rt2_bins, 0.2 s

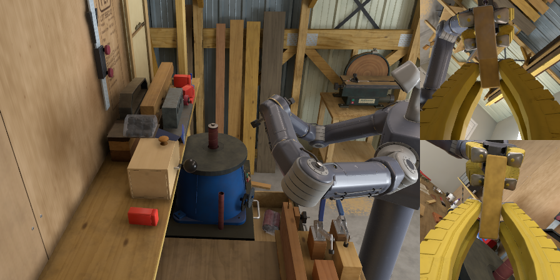R 518 124 1313, -21 92 34, 76 -6 65, 21. L 480 122 1359, 24 -90 -38, 76 -7 64, 21. Camera 60 1378 1972, 44 -75 -50, -87 -50 -1

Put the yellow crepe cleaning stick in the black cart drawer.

0 128 128 128 128 128 128 248 128 128 128 128 128 128 128
